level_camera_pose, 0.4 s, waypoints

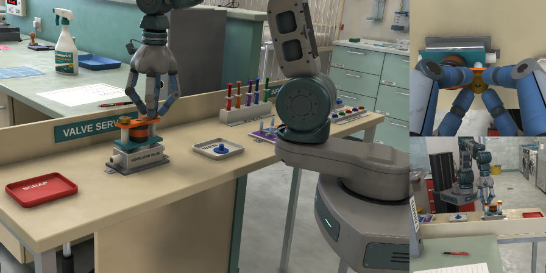R -109 303 1058, 0 100 0, 100 0 -2, 22, tips 0 -20 156, 20 0 155, 0 21 156, -20 0 156. Base. Camera 439, 2 33 94, 100 -6 0
R473576514500600500600500498022t500500500i500500500m500500500r500500500 B500500500

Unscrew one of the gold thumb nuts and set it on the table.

R473576515500600500563500578018t500500499i497500499m500498498r503500498
